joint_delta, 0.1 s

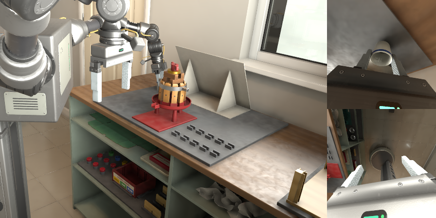R joints 160 52 -113 141 -80 52 -150, 301 -320 328, 0 0 -100, -57 -82 0, 110. L joints 105 65 -120 69 -61 17 74, 553 606 56, 24 -11 -96, 41 91 -1, 54. Torso joints 681. Base. Camera 319 -1095 598, 14 92 -38, 99 -12 8

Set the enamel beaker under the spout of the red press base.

R501501500500499500499500 L540500496520460521418490 B500500500
